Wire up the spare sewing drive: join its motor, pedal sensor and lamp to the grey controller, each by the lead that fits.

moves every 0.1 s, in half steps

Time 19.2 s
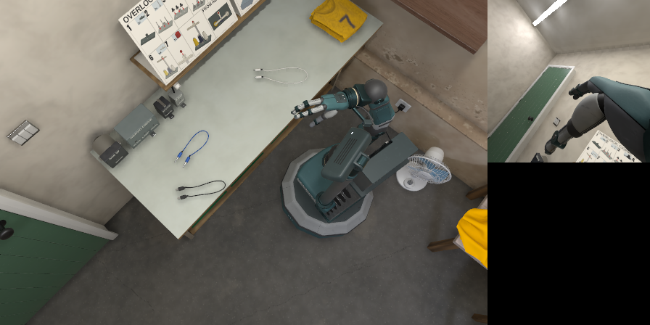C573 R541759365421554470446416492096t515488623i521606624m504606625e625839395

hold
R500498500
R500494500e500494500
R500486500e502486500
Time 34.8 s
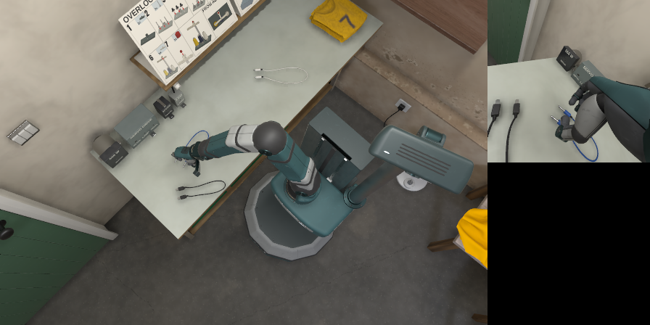C573 R430869369495599491411500546015t517526606i517568607m506543575e512746345

R514594605500522500500
R513578589500520500500
R511556567500514500500
R509536545502508500500
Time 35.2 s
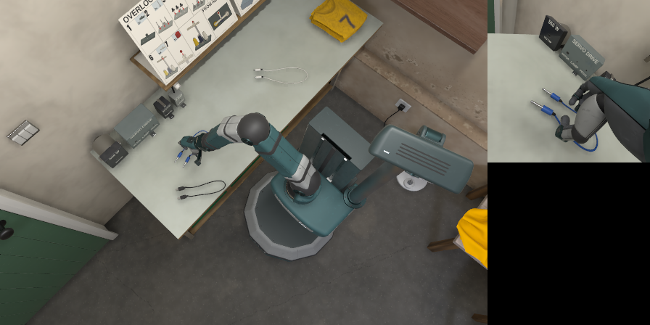C573 R431884385494599491418501557015t517526606i517568607m506543575e501756356

R506518525502504500500
R503506510
hold
hold
R496504496500498500500
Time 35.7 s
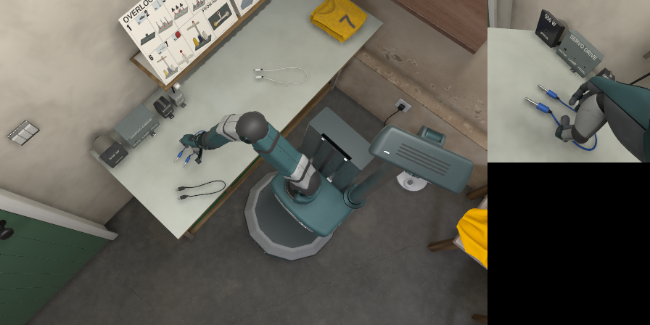C573 R432886387494599491418500558015t517526606i517568607m506543575e500757358

R491510487502494500500
R486520479502490500500
R480526474502488498500
R482530477502490498500
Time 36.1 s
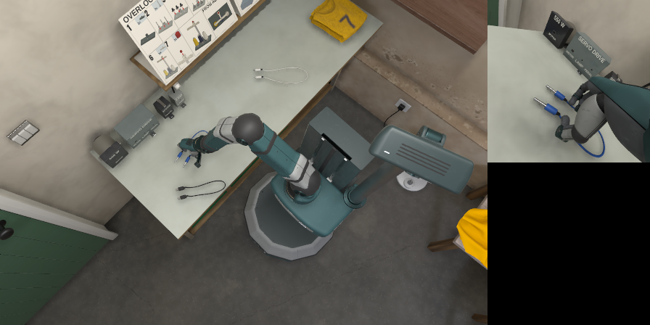C573 R429890384496600493415500552015t517526606i517568607m506543575e496760358

R487530481502492500500
R493526489
R496522496
R498516498
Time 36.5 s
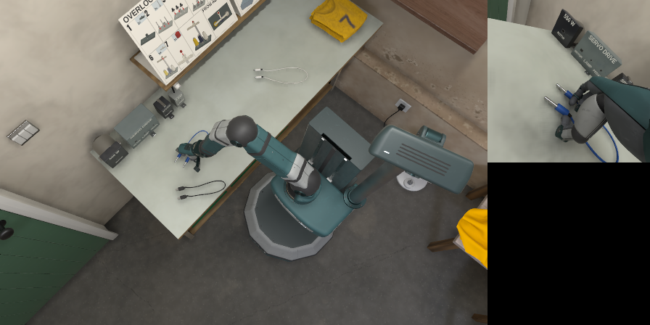C573 R427895381496600494413499549015t517526606i517567607m506543575e492764358

R502514498t501505500i501496501
Ri500496501
R502514496
Ri500496501
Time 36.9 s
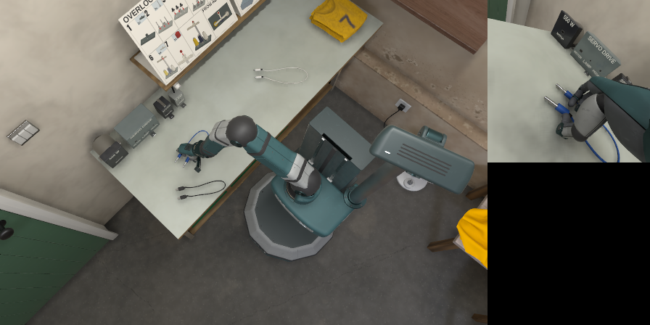C573 R427896381494600494413498549008t518530606i518563607m506543575e491765358

Rt500502500i500497501
R498508500i500497501
Rt500503500i501495500
Rt500504500i501495500
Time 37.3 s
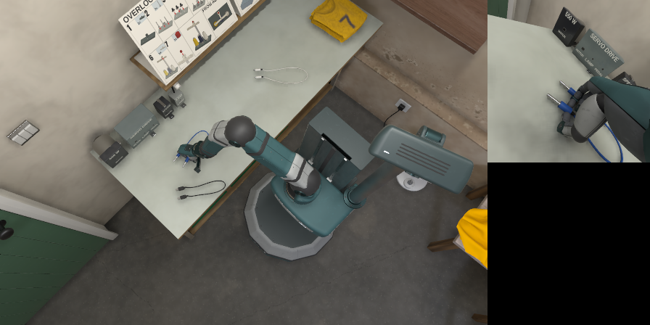C573 R427897381496600494413499549004t518532607i518559608m506543575e491766358

Rt500501500i500499500
Rt500500499i500500499m500500499
Rm500500498
hold
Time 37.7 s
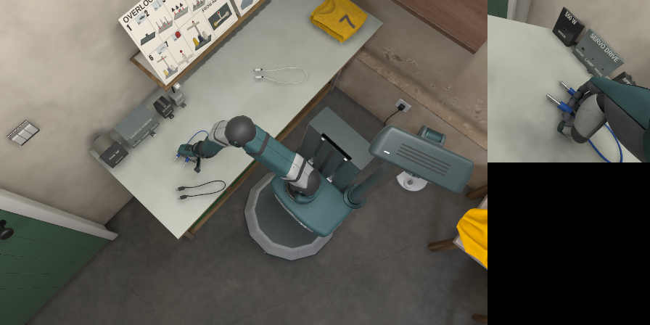C573 R427897381496600493413500549004t518532606i518559608m506543574e491765358

Rt500501500i500498500m500500498
R500500500496508502500
R500500500489516507500
R502502500483528513500m500500499
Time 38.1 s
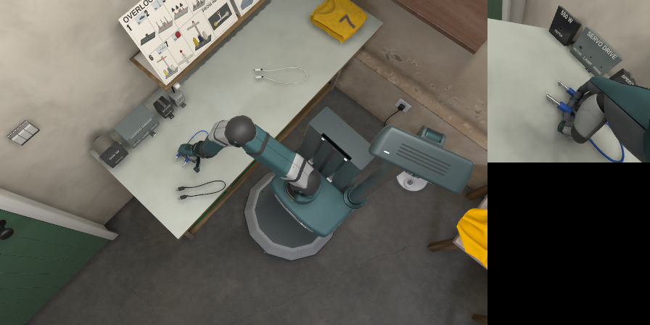C573 R427897381493599490416500555004t518532607i518558608m506543572e491766358

R502502500477538518500
R502502500474542524500
R504504500474544530500
R504504500473542532500
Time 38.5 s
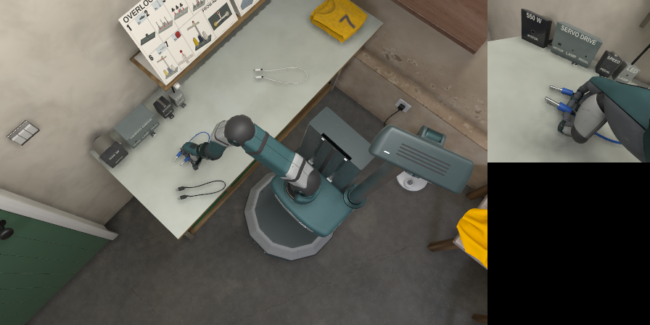C573 R426897380470593477437499578003t518533607i518558608m506543571e490767360

R502504500477536532500
R502504500484526525500
R502502500489516517500i500499499
R500502500495508510500
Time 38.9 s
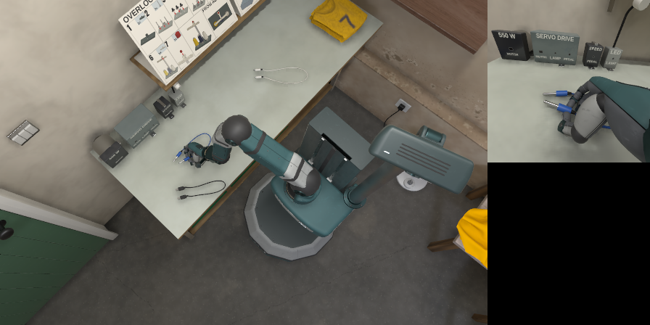C573 R426897380450582473453500588003t518533607i518558608m506543571e487770361

Rt500499500i500501500
Rt500497500i500503500
hold
hold
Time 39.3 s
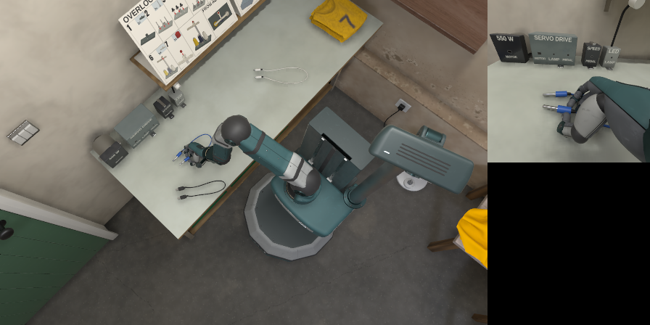C573 R426897380447580473455500589006t518531606i518560608m506543571e487771362

hold
Rt500499500
hold
Ri499501501
Rt499499501
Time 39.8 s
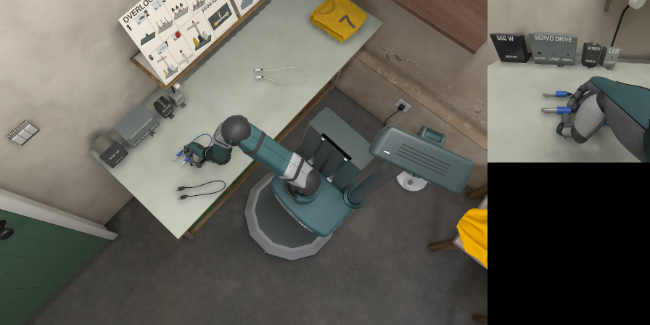C573 R426897380447580473455500589008t518530606i518561608m506543571e487771362

Rt500504500i500495500m500500503
hold
Rt500505500i501494500
Rt500501499i500498499
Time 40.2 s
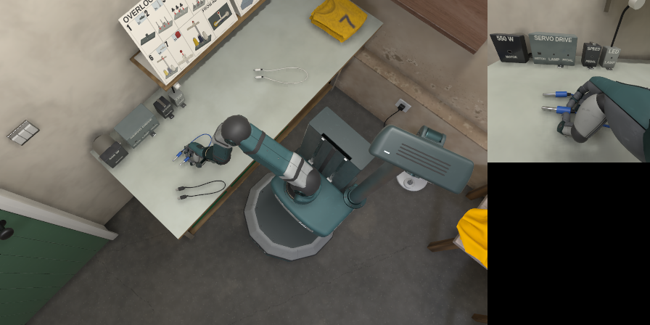C573 R426897380447580473455500589004t518532607i518558609m506543574e487771362

Rt500505498i501495497m500501498
Rt501508496i502492495m500500497
Rt501509496m500500497
Rt500507497m500500497
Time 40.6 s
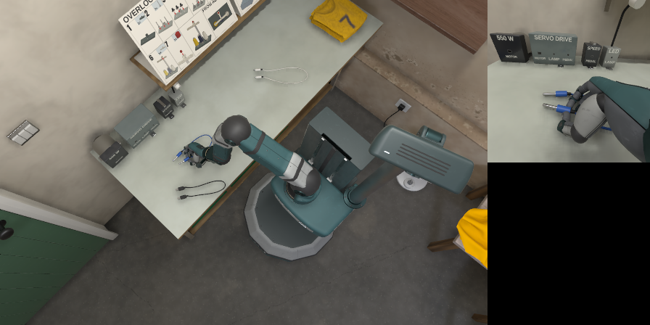C573 R426897380447580473455500589002t518533607i519557607m506543571e487771362

Rt500504498i500496499m500500497
R500496500i500497499m500500497
R500492502m500500497
R500482504i500496498m500500497
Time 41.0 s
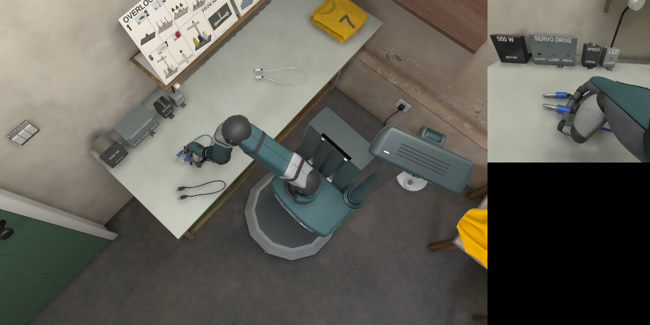C573 R426896380447580473455500589003t518533607i519557608m506544567e488770361

R500472506500502500500m500500497
R499460514500504500500
R500452524500504500500
R500444532500506500500
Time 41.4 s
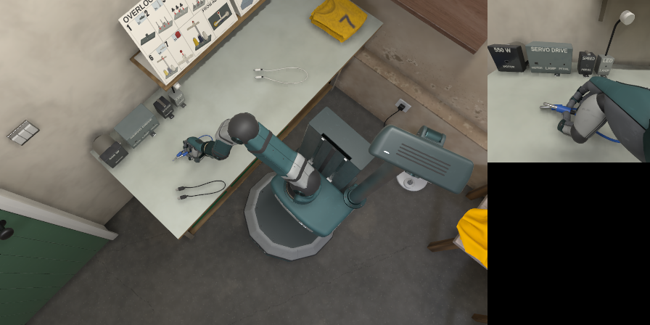C573 R426887384446580475457500590002t518533606i518557608m506543565e493764360

R499444536500506500500
R500458528500506500500
R501474518
R501488510
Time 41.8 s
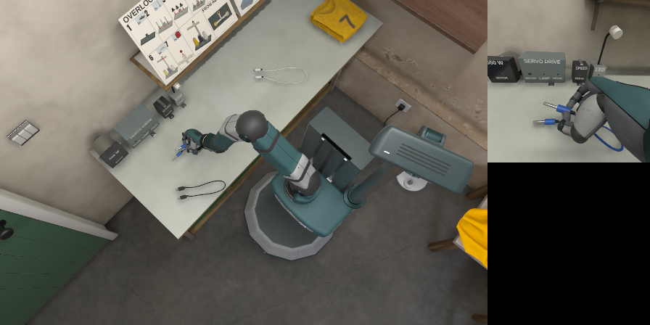C573 R426879389445580477461500592002t518533606i518557608m506543565e500758359

R500496504t499503499m500501500
hold
R500500500500500500500
hold
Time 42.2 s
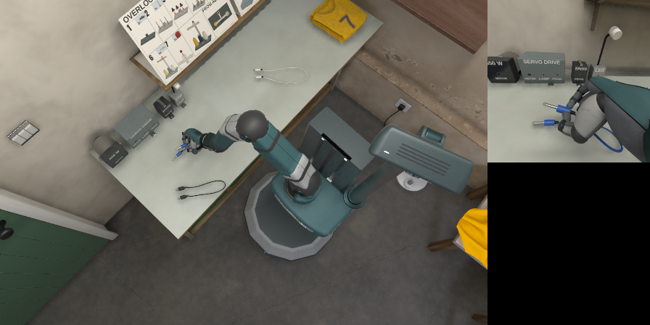C573 R426878390445580477461500592003t518533607i518557608m506544565e500758359

R500498502
R499494508494506500500
R497488514486512499500
R494478524476524500500
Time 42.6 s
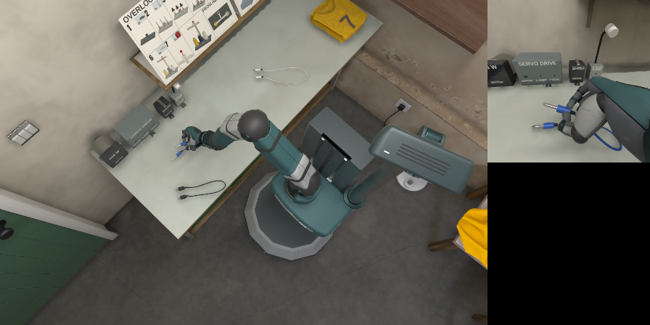C573 R425876392444579475467507594003t518533607i518557608m506544565e501757359

R491468535466534499500
R491460545458544499500t500503498i501495497m500500499
R490460551454552499500t500504498i501494497m500501499
R488476555452556498500t500505497i501493496
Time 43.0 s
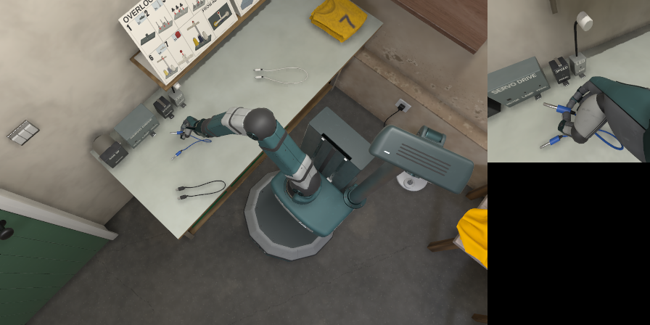C573 R422868402434569472501538592003t518533607i518557608m506545564e506754359

R488500557454558497500t500506497m500500499
R488528557456558497500t501507496i502492495m500500499
R488548555460560497500t501508496i502491495
R488558553464556495500
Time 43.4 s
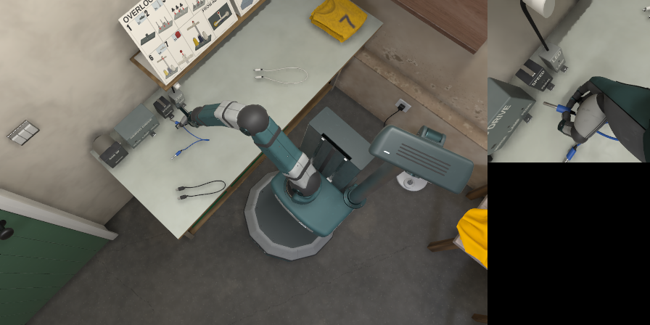C573 R419875414425563482539565566003t518533607i519557608m506545563e501760365

R486560551470550494500
R485550541478538496500t500508496
R488536531486526497500
R492522521494514500500
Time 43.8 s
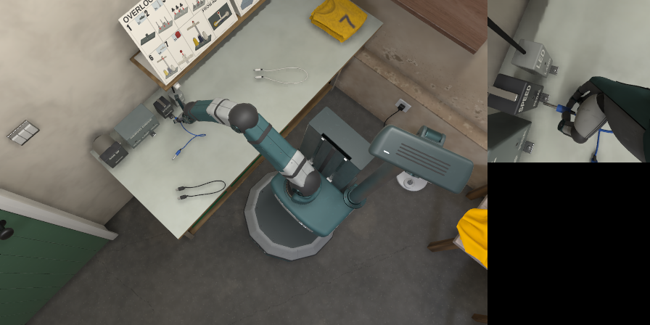C573 R415885422424564492555571543003t518533607i519557608m506545563e493771372

R495512514t500506497i501492496
R496504506i501493496
Rt499503499i500495498
hold
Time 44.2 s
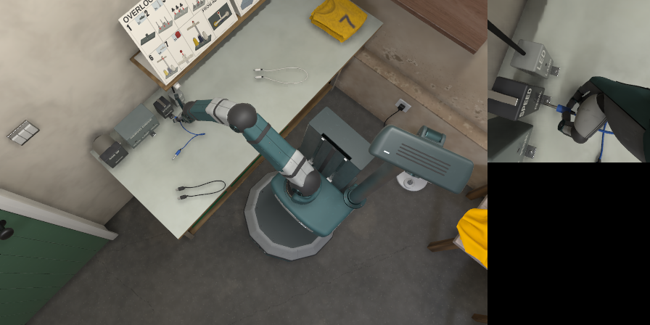C573 R414886423423564493555571543003t518533607i518557608m506545563e492773373

hold
Rt500503498i501495497m500500501
hold
R498500502
